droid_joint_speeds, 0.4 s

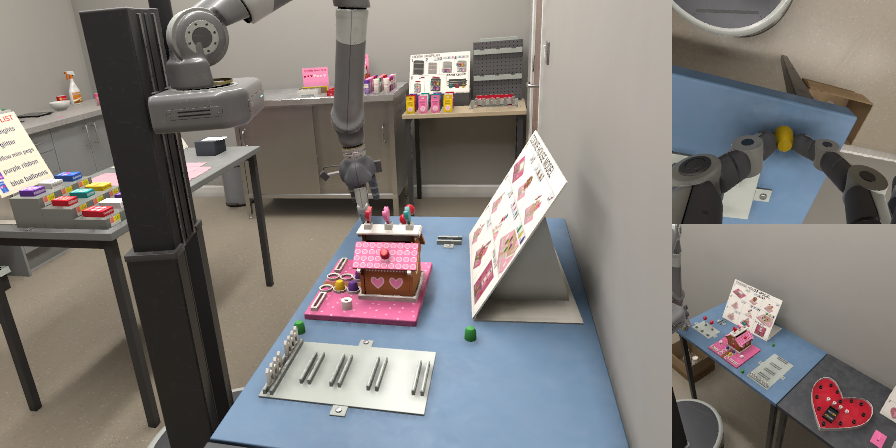R joints -25 59 6 126 29 -15 -82, 396 198 28, 11 5 -99, 3 100 5, 14, tips 0 -20 176, 30 120 161, 0 18 178, -30 121 161. Torso joints 988. Base. Camera 410 -1261 546, -6 94 -34, 100 4 -9

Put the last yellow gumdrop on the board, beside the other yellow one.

[0.08, -0.10, 0.00, 0.11, -0.04, -0.01, 0.01, 1.00, 0.000, 0.000, 0.000, 0.000, -0.025, 0.015, 0.000, 0.000, 0.000, 0.000, -0.023, 0.014, 0.000, 0.000, 0.000, 0.000]
